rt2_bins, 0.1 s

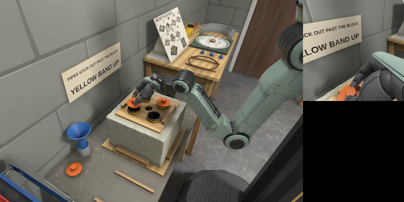R 590 97 273, 51 39 -77, 61 -79 0, 8, tips 20 38 148, 21 75 149, 8 54 76, -14 51 67. Base. Camera 242 674 800, 33 -71 -62, -89 -46 6

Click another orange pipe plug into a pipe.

0 128 128 122 130 130 128 255 128 128 128 128 128 128 128 128 128 128 128 128 128 128 128
